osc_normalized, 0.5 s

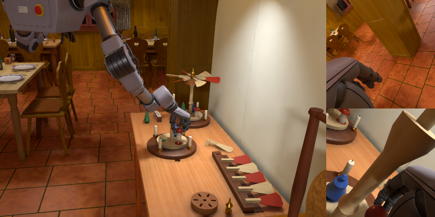R 230 -541 936, 0 -1 -100, 80 -60 0, 34, tips 15 21 124, 23 70 126, 5 70 125, -12 42 56, -28 39 51. L 592 425 1247, 0 0 -100, -100 0 0, 96, tips 15 12 123, 26 -105 124, 5 -106 125, -16 -106 122, -40 -102 103. Base. Camera -984 -980 1526, 86 37 -35, 41 -91 3

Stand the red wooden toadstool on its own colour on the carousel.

[-0.004, 0.009, -0.037, 0.000, 0.000, 0.000, 0.60, 0.000, 0.000, 0.000, 0.000, 0.000, 0.000, 0.000, 0.000, 0.000, 0.000, 0.000, 0.000, 0.000, 0.000, 0.000, 0.000, 0.000, 0.000, 0.000, 0.000, 0.000, -1.00, 0.000, 0.000, 0.000, 0.000, 0.000, 0.000, 0.000, 0.000, 0.000, 0.000, 0.000, 0.000, 0.000, 0.000, 0.000, 0.000, 0.000, 0.000]
